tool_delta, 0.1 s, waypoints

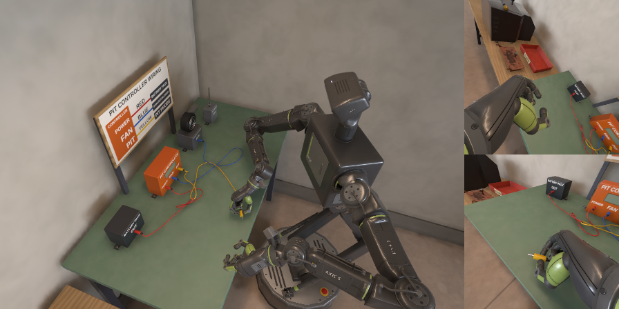R 47 1105 738, 3 86 -51, -100 0 -6, 2, tips 18 34 106, 18 57 108, 7 44 68, -10 41 60, -21 40 54. L 2 883 454, -57 48 67, 64 -26 73, 12, tips 17 -28 106, 17 -66 108, 6 -44 74, -10 -40 66, -22 -39 59. Base. Camera 1963, 1 70 71, 100 -1 0

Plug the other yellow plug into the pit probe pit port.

R501500498500500500498t500501499i500497499m500500500r500500500l501500501 L501501500502500499500t500500501i500500500m500500500r500500500l500500500 B500500500
